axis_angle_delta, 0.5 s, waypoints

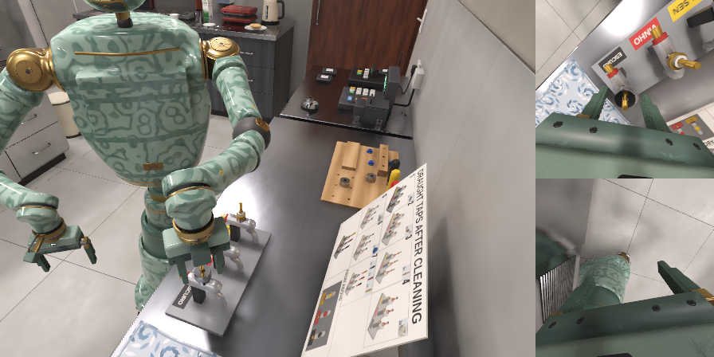R 327 -250 822, 0 0 -100, 0 -100 0, 110. L 590 117 1025, -1 -1 -100, -13 99 0, 58. Base. Camera 987 142 1561, -76 20 -61, 24 97 2

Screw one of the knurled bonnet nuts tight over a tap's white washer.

right position: 0.0 0.0 0.0
left position: 0.0 0.0 0.0; rotation: 0.01 0.00 1.00 68.7
base: 0.0 0.0 0.0
